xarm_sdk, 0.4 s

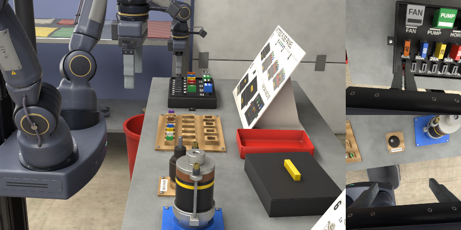R 325 -328 291, 0 0 -100, 0 -100 0, 110. L 380 460 80, 0 0 -100, 5 -100 0, 4. Base. Camera 477 -1353 596, -6 93 -36, 100 7 2
right.set_servo_cartesian([325.5, -328.2, 291.4, 180.0, 0.1, 0.0])
right.set_gripper_position(850)
left.set_servo_cartesian([380.4, 460.3, 80.4, 179.9, 0.2, 2.9])
left.set_gripper_position(32)
base.move(0.0, 0.0, 0.0)

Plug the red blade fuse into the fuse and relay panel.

right.set_servo_cartesian([325.4, -328.2, 291.4, 180.0, 0.1, 0.0])
left.set_servo_cartesian([380.6, 459.7, 75.4, 179.9, 0.2, 2.9])
left.set_gripper_position(0)
base.move(0.1, 0.2, 0.0)
